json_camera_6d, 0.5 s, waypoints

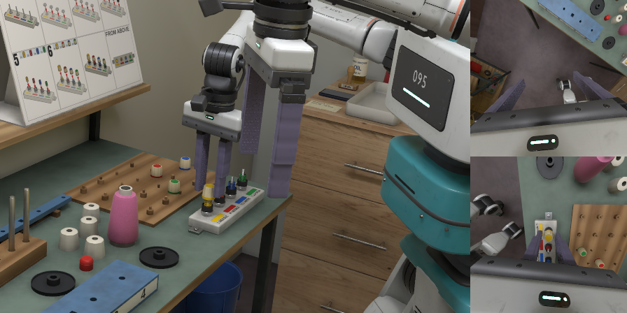R -50 61 1548, -10 93 36, -83 -28 49, 34. L 34 10 976, -11 93 36, -23 -37 90, 128. Camera 696, 11 -93 -36
{"right": {"position": [-0.050, 0.061, 1.548], "rotation": [-0.551, 0.244, -0.798, -0.828, -0.279, 0.486], "gripper": 0.034}, "left": {"position": [0.034, 0.010, 0.976], "rotation": [-0.968, -0.014, -0.252, -0.229, -0.372, 0.900], "gripper": 0.128}}

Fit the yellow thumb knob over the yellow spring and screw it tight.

{"right": {"position": [-0.050, 0.060, 1.548], "rotation": [-0.705, 0.183, -0.685, -0.701, -0.322, 0.636], "gripper": 0.000}, "left": {"position": [0.034, 0.010, 0.977], "rotation": [-0.968, -0.015, -0.252, -0.229, -0.372, 0.900], "gripper": 0.128}}
